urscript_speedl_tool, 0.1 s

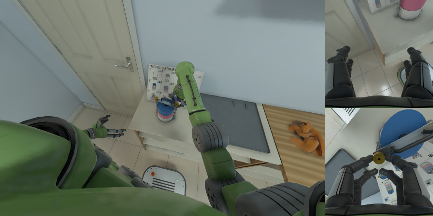R 109 571 429, 1 100 0, -63 0 78, 23, tips 18 -19 146, 18 20 147, -18 8 143, -18 -10 143. L -302 635 299, 39 68 62, 77 13 -62, 126, tips 18 74 147, 18 -74 147, -18 -74 147, -18 74 147. Base. Camera 768, 0 83 56, 100 0 0

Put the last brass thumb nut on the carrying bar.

speedl(in_tool([0.000, 0.000, 0.006, 0.00, 0.00, 0.00]), a=5) # right
rq_move(240) # right
set_thumb([0.000, 0.015, -0.001]) # right
set_index([0.000, -0.027, -0.010]) # right
set_middle([0.000, -0.026, -0.008]) # right
set_ring([0.000, 0.026, -0.008]) # right
speedl(in_tool([0.000, 0.000, 0.000, 0.00, 0.00, 0.00]), a=5) # left
rq_move(0) # left
set_thumb([0.000, 0.000, 0.000]) # left
set_index([0.000, 0.000, 0.000]) # left
set_middle([0.000, 0.000, 0.000]) # left
set_ring([0.000, 0.000, 0.000]) # left
set_base([0.000, 0.000, 0.00])
